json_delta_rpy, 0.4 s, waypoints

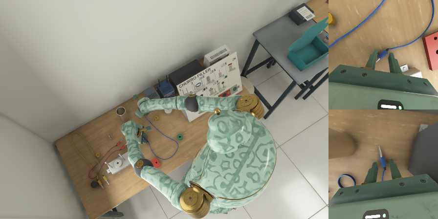R 601 -82 20, 29 -3 -96, -7 -100 0, 32. L 478 55 27, -27 -15 -95, -50 86 1, 32. Base. Camera 57 329 1624, 25 -29 -92, -83 -55 -5

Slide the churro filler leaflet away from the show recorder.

{"right": {"position": {"x": -10.5, "y": -10.2, "z": 78.2}, "rotation": {"roll": 1.4, "pitch": -0.4, "yaw": 3.3}, "grip": 0.34}, "left": {"position": {"x": -0.1, "y": 0.3, "z": 26.1}}, "base": {"forward": 0.1, "left": 0.2, "turn_left": 0.0}}
